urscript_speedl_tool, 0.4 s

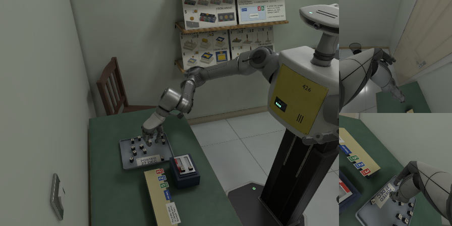R -77 805 829, 0 100 1, -84 1 -54, 12, tips 15 30 134, 16 71 135, 7 47 80, -11 44 71. L 292 356 302, -75 66 3, -20 -27 94, 104, tips 9 10 133, 25 -112 135, 6 -113 135, -11 -113 131. Base. Camera 939, 0 61 80, 100 0 0

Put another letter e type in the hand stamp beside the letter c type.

speedl(in_tool([-0.198, 0.081, 0.067, 0.00, 0.01, -0.33]), a=5) # right
rq_move(224) # right
set_thumb([0.000, 0.000, 0.000]) # right
set_index([0.000, 0.000, 0.000]) # right
set_middle([0.000, 0.000, 0.000]) # right
set_ring([0.000, 0.000, 0.000]) # right
speedl(in_tool([0.000, 0.001, 0.000, 0.00, 0.00, 0.00]), a=5) # left
rq_move(0) # left
set_thumb([0.000, 0.000, 0.000]) # left
set_index([0.000, 0.000, 0.000]) # left
set_middle([0.000, 0.000, 0.000]) # left
set_ring([0.000, 0.000, 0.000]) # left
set_base([0.000, 0.000, 0.000])
